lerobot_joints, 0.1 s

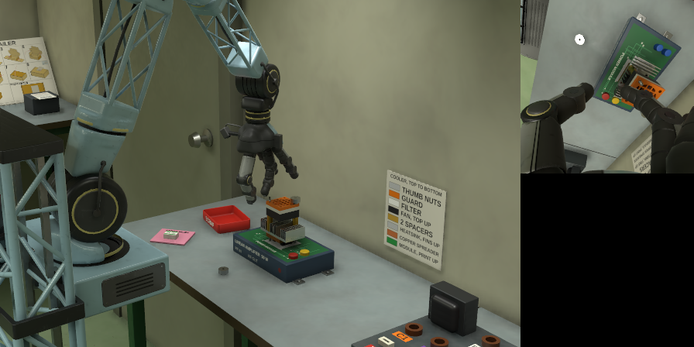R joints 10 17 25 122 -10 43 1, 567 103 206, 0 0 -100, 94 35 0, 38, tips 0 -32 176, 30 124 157, 0 30 178, -30 125 157. Torso joints 546. Camera -611 -1433 896, 58 75 -32, 79 -61 0
{"j1.pos": 10.3, "j2.pos": 17.0, "j3.pos": 24.9, "j4.pos": 122.2, "j5.pos": -10.4, "j6.pos": 42.7, "j7.pos": 0.9, "grip.pos": 25, "thumb_x.pos": 0.0, "thumb_y.pos": -31.9, "thumb_z.pos": 176.0, "index_x.pos": 30.3, "index_y.pos": 124.4, "index_z.pos": 157.0, "middle_x.pos": 0.0, "middle_y.pos": 29.5, "middle_z.pos": 178.0, "ring_x.pos": -30.3, "ring_y.pos": 124.7, "ring_z.pos": 156.8, "t1.pos": 546.2}

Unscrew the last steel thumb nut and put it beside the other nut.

{"j1.pos": 7.6, "j2.pos": 17.5, "j3.pos": 21.4, "j4.pos": 120.7, "j5.pos": -9.2, "j6.pos": 43.2, "j7.pos": 21.7, "grip.pos": 25, "thumb_x.pos": 0.0, "thumb_y.pos": -32.1, "thumb_z.pos": 175.9, "index_x.pos": 30.3, "index_y.pos": 123.9, "index_z.pos": 157.7, "middle_x.pos": 0.0, "middle_y.pos": 29.6, "middle_z.pos": 177.9, "ring_x.pos": -30.3, "ring_y.pos": 124.3, "ring_z.pos": 157.3, "t1.pos": 545.9}
